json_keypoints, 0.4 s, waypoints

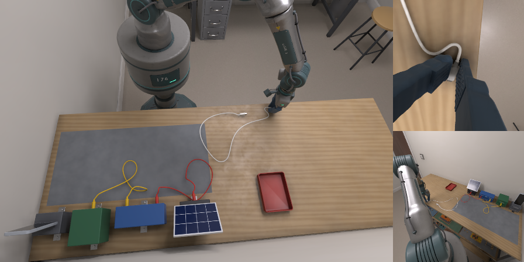R 472 440 12, -2 1 -100, -85 52 2, 11. Base. Camera 815 -99 852, -37 17 -91, 33 94 4
{"arm": {"points": [474.1, 439.0, 132.0, 485.0, 432.3, 11.6, 458.6, 448.5, 12.3]}, "base": [0.0, 0.0, 0.000]}

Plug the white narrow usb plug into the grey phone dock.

{"arm": {"points": [471.8, 443.5, 134.1, 483.0, 436.6, 13.9, 457.0, 451.6, 14.3]}, "base": [0.0, -0.2, 0.000]}
